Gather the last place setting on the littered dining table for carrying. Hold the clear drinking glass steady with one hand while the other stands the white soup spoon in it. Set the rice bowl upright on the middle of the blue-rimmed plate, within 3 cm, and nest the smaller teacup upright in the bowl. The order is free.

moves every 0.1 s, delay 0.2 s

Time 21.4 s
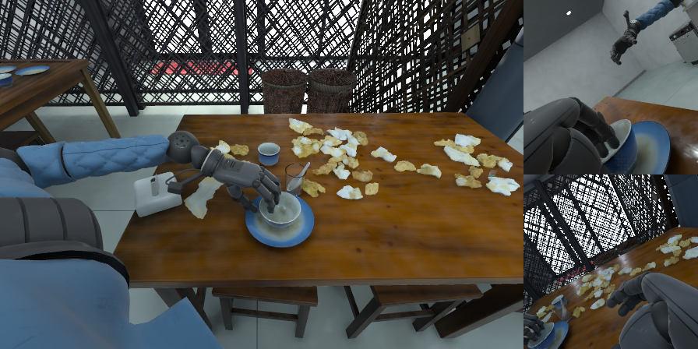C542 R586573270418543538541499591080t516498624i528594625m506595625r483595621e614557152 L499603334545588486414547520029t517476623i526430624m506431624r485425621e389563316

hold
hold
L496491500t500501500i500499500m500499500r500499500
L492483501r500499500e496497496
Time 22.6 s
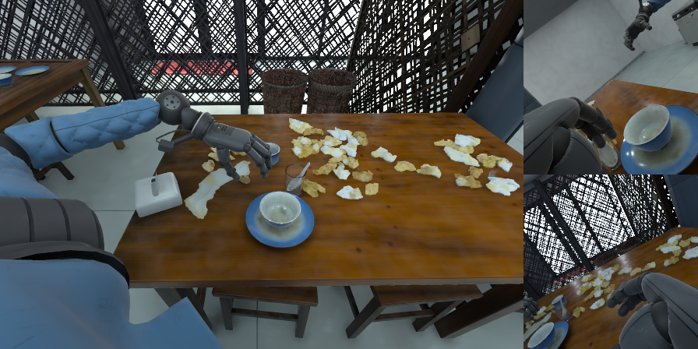C542 R587574270418543538541500591080t516498624i528594625m506595625r483595621e615558152 L491592353533594493407533515063t517493624i527413625m506413625r484413621e389557319

L515500545505493512500
L520500543505493512500e544453531
Re501499502 L523500539504494511500e548463527
L524500534504495510500
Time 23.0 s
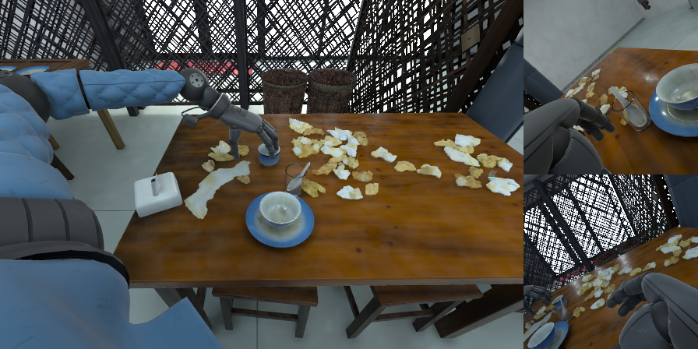C542 R586573270418543538541499591080t516498624i528594625m506595625r483595621e614557152 L494593374515599501401515506084t517504623i528404625m506403625r483403621e401539331

L519499524503496507500
L512500515502497504500
L506500507502498502500
hold
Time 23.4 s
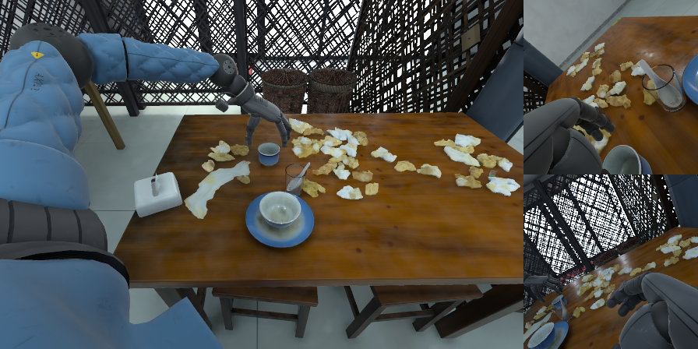C542 R586573270418543538541499591080t516498624i528594625m506595625r483595621e614557152 L503594388501600506400501500084t517504623i528404625m506403624r483403621e419526341

hold
L499498499
L499499499
L499505499
L499511499
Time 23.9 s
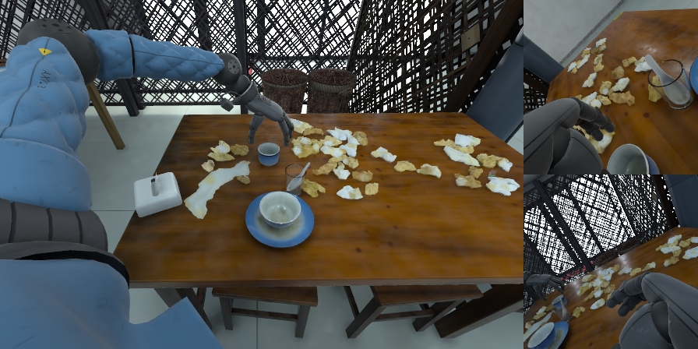C542 R586573270418543538541499591080t516498624i528594625m506595625r483595621e614557152 L504594389500600507400500499084t517504623i528404625m506403624r483403621e422525341

L499514500
L500513500t500497500i500501500m500503500r500503500
L500511500t500491500i499507500m500509500r501508500
L500507499t500488500i499510500m500512500r501512500
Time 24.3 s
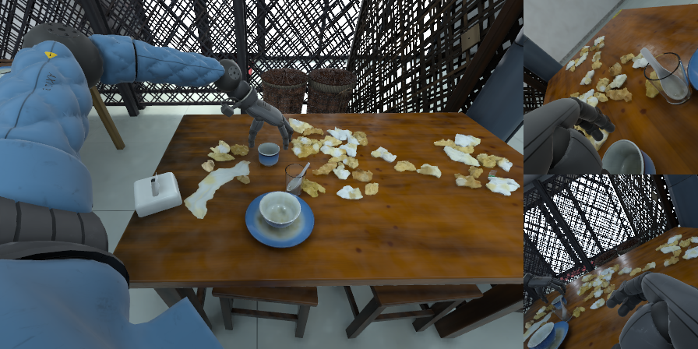C542 R586573270418543538541499591080t516498624i528594625m506595625r483595621e614557152 L504598389500600507400500499084t517504623i528404625m506403624r483403621e423526342

L499503499t500488500i499510499m500512500r501512500
Lt500495500i499510499m500505500r500505500
Lt500501500i500504500m500499500r500505500
Lt500497500m500501500r500505500
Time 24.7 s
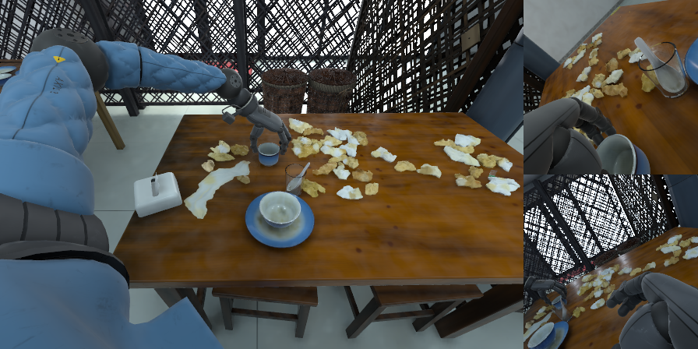C542 R586573270418543538541499591080t516498624i528594625m506595625r483595621e614557152 L504602389500600507400500499062t517493624i527414625m506415625r484415621e424528343

Lt500486499i500505500m500504499
Lt501477498i499511499m500507499r500502500
Lt502475497i499513499m500508499
Lt502475497i499515499m500510499
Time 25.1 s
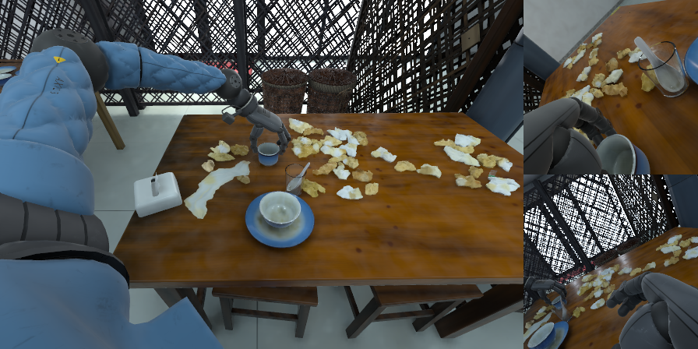C542 R586573270418543538541499591080t516498624i528594625m506595625r483595621e614557152 L504602389500600507400500499060t517492623i527416625m506415625r485421621e424528343

Lr500502500
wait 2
L500487499
L499476496500501500500
L496468485500504500500
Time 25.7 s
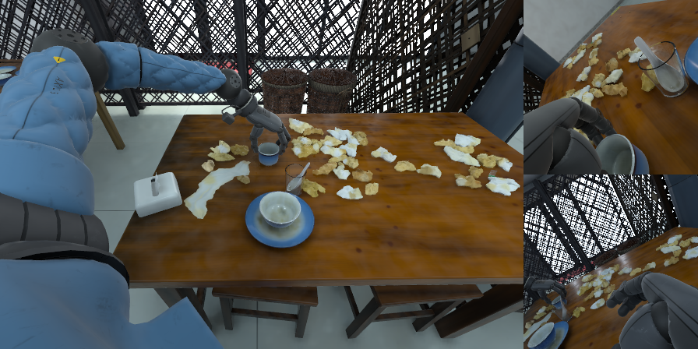C542 R586573270418543538541499591080t516498624i528594625m506595625r483595621e614557152 L504602389500600507400500499057t516490623i527417625m506415625r485423621e424528343

L492465472500506500500
L489465463500508500500
L487467458500510500500
L489471455499512500500
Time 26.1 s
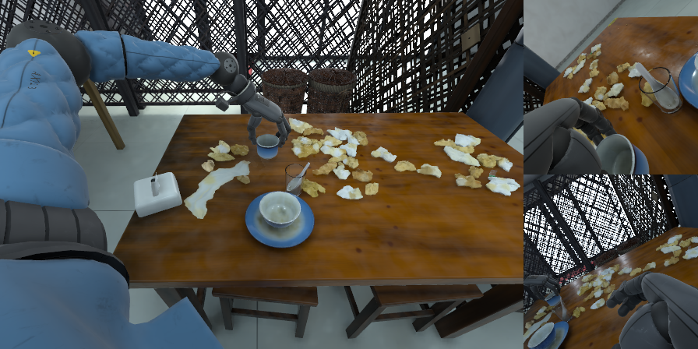C542 R586573270418543538541499591080t516498624i528594625m506595625r483595621e614557152 L502590383501600507400500504057t516490623i527417625m506415625r485423621e418525339

L493475452499512501500t504475497
L500482450499513501500
L507491448499514500500
L514501448499514500500
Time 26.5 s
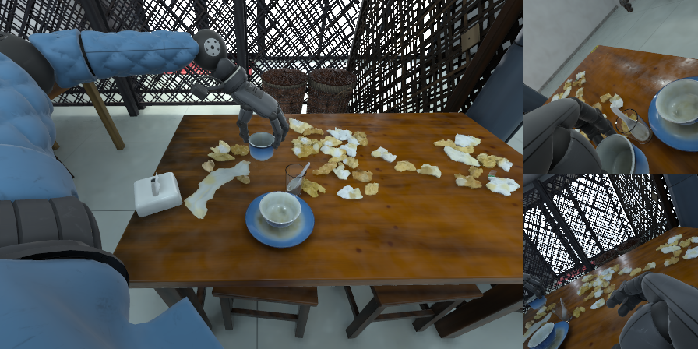C542 R586573270418543538541499591080t516498624i528594625m506595625r483595621e615557152 L498578364502600507402500520057t516490623i527417625m506415625r485423621e406528334

L519508451500513500500
L520513455500512500500
L518516462499510500500
L510518477499506500500
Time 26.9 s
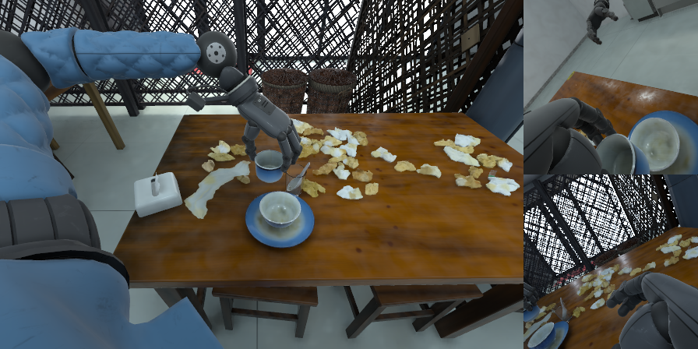C542 R586573270418543538541499591080t516498624i528594625m506595625r483595621e615557152 L504578343503600507408500540057t518490624i527417625m506415625r485423621e408525334

L503518491
L500511498
hold
hold
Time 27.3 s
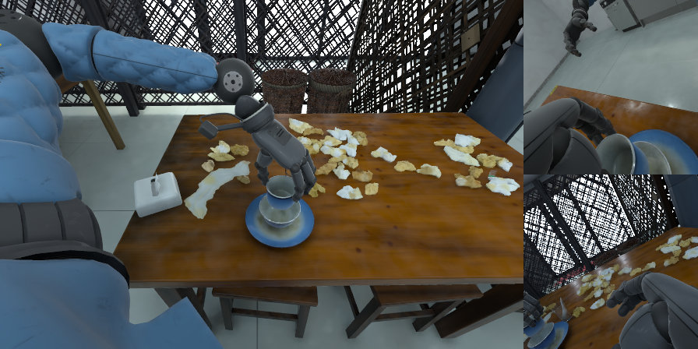C542 R586573270418543538541499591080t516498624i528594625m506595625r483595621e614557152 L509586332503600506413500549057t518490624i527417625m506415625r485423621e413522337

hold
L499508500
L499517501499500501500
L499519501498500501500
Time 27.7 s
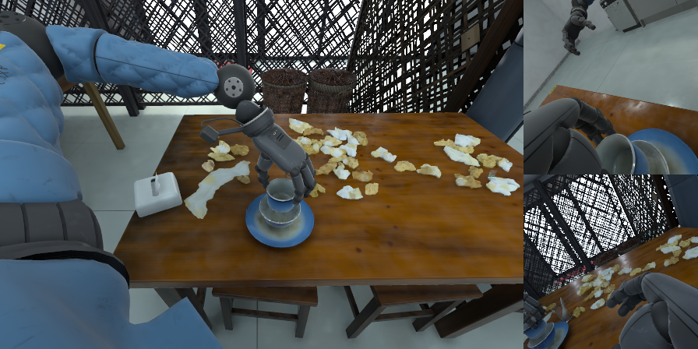C542 R586573270418543538541499591080t516498624i528594625m506595625r483595621e614557152 L509587332503600506413500549057t518490624i527417625m506415625r485423621e414522337

L499517500t501475496
L499513499
L499508499t501481498i499511499m500507499
Lt501494500i500504500m500503500
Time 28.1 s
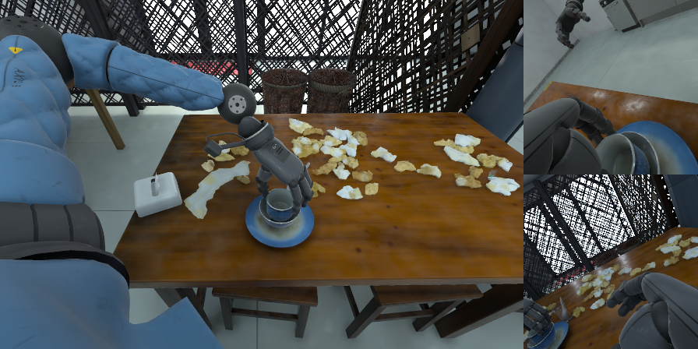C542 R586573270418543538541499591080t516498624i528594625m506595625r483595621e614557152 L509596332502600504413500549057t517490624i527417625m506415625r485423621e416524338

Lt501501500i500499500m500499500r500499500
L499497499t501501500i500499500r500498500
Lt500501500i500498500m500498500r500497500
Lt500502500i500498500m500498500r500497500
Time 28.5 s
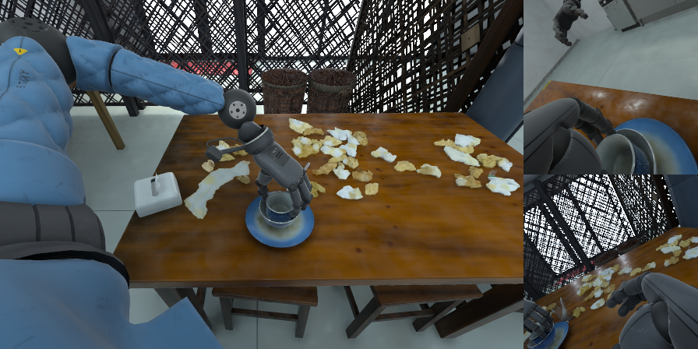C542 R586573270418543538541499591080t516498624i528594625m506595625r483595621e614557152 L509598332502600504413500549060t517492624i527416625m506415625r485423621e416524339

Lt500505500i500495500m500496500r499494500
Lt500504500m500497500r499490500
L500495499t500504500i500496500m500497500r499490500
L499489499
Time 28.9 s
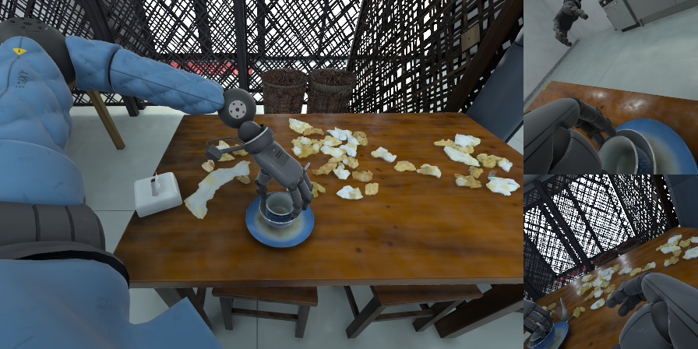C542 R586573270418543538541499591080t516498624i528594625m506595625r483595621e614557152 L509597332502600504413500549068t517496624i527412625m506411625r484417621e416524339

L499480499t500504500i500495500m500495500r499494500
L499471499t500509500i501491500m500490500r499490500
L494465494t500513499i501489500m500486500r499489500
L486464485t500511498i501492499m500488499r499488500
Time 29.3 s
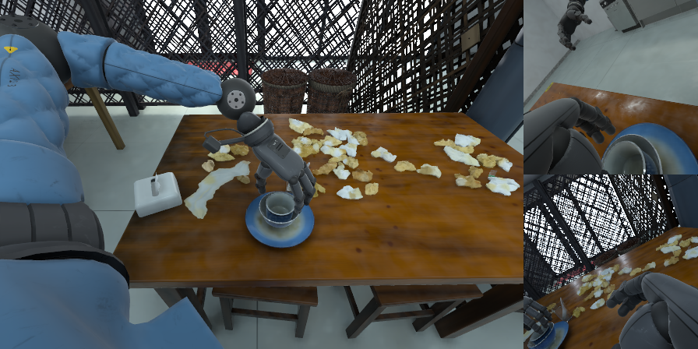C542 R586573270418543538541499591080t516498624i528594625m506595625r483595621e614557152 L509591332502600504413500549077t517500624i528407625m506407625r483407621e415523338

L480467478i501494498r499493500
L478472475
L480478478
L485485484i500499500
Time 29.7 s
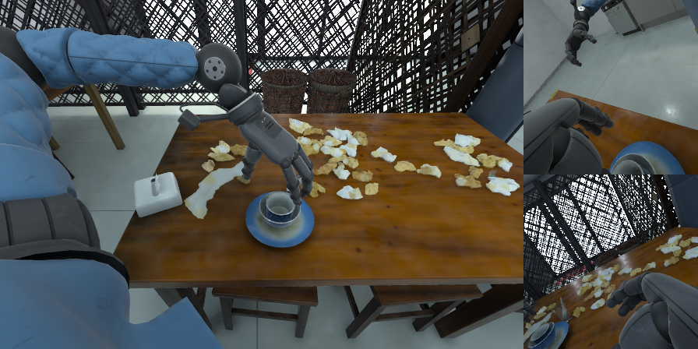C542 R586573270418543538541499591080t516498624i528594625m506595625r483595621e614557152 L503577326503600504413500549096t517512622i529396624m506393624r482393621e407525334

L491490490
L496495495
hold
hold
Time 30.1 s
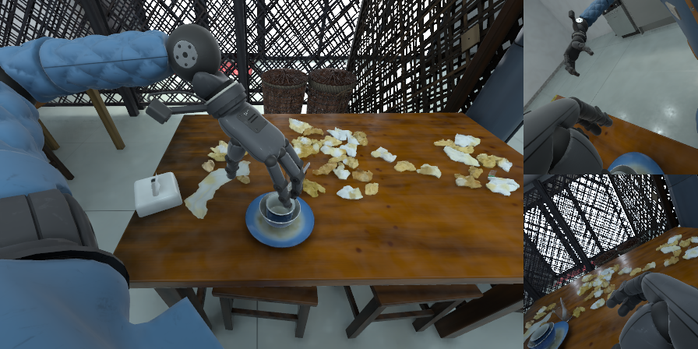C542 R586573270418543538541499591080t516498624i528594625m506595625r483595621e615557152 L498571320503600504413500549096t517513622i529394623m506393624r482393621e401531331

hold
hold
hold
hold
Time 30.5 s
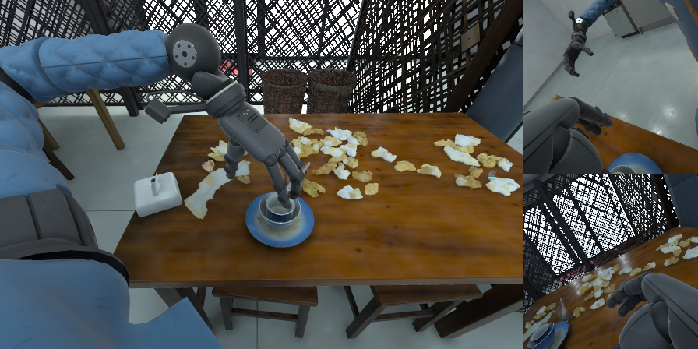C542 R586573270418543538541499591080t516498624i528594625m506595625r483595621e614557152 L497571320502600504413500549096t517513622i529394623m506393624r482393621e401531331

hold
hold
hold
hold
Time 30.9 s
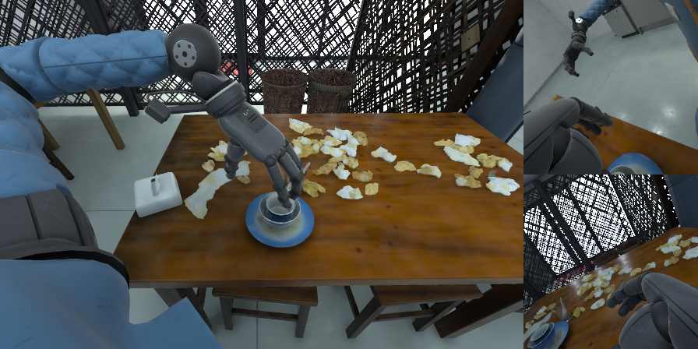C542 R586573270418543538541499591080t516498624i528594625m506595625r483595621e614557152 L497571320502600504413500549096t517513622i529394623m506393624r482393621e401531331

done
